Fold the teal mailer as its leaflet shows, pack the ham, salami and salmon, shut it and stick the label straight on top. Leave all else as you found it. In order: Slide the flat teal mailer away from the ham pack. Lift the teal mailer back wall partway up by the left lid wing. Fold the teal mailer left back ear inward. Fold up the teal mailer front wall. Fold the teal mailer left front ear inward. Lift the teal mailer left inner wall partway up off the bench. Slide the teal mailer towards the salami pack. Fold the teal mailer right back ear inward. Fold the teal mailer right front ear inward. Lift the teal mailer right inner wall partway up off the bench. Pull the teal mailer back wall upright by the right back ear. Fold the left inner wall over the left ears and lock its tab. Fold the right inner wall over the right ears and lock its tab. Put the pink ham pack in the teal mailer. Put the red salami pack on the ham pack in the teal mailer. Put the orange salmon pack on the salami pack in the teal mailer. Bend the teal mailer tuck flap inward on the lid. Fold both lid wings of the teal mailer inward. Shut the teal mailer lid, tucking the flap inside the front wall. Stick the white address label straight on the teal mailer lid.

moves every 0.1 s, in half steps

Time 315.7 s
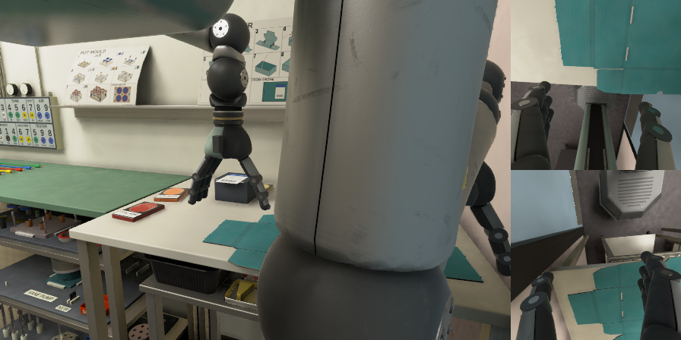C513 R567555352500600499406500535126t500425645i523574647m500574647r477574647e511527288 L486548397500600500593500464126t500576645i523426647m500426647r477426647e423447422

R499498498 L499498498
B499504500
B497514500
B494527500
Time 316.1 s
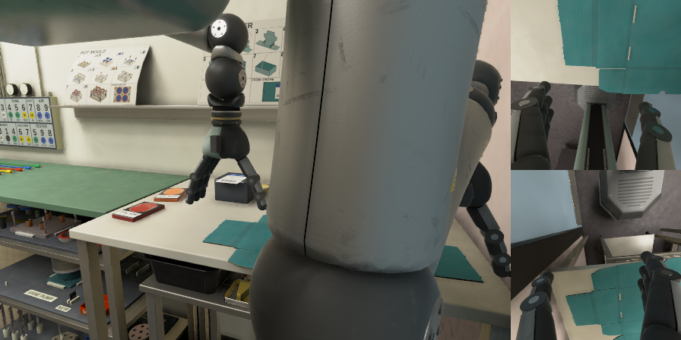C513 R565555352500600499406500535126t500425645i523574647m500574647r477574647e509527288 L484548397499600500593501464126t500576645i523426647m500426647r477426647e421447423

B491539500
B488549500
B487557500
B486560500
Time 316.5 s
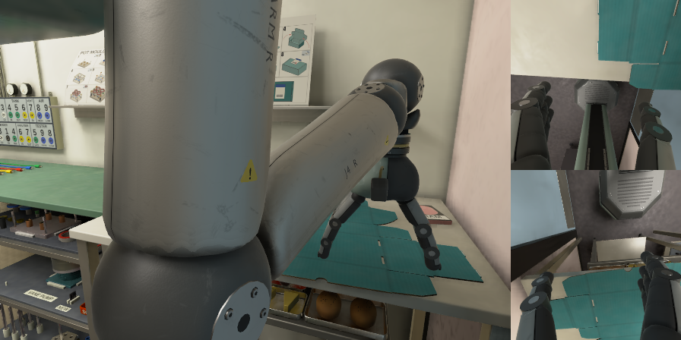C513 R541554355500600499406501535126t500425645i523574647m500574647r477574647e488527291 L459548401500600500593500464126t500576645i523426647m500426647r477426647e400447426

B486560500
B487556500
B489548500
B491540500
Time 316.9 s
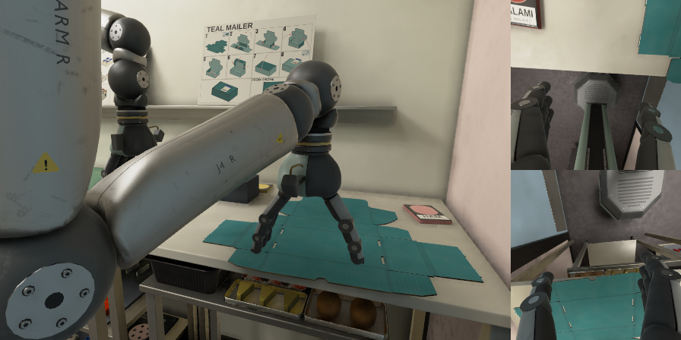C513 R516554359501600499406501535126t500425645i523574647m500574647r477574647e463527295 L435548404500600499593500464126t500576645i523426647m500426647r477426647e375447429

B494528500
B497515500
hold
hold
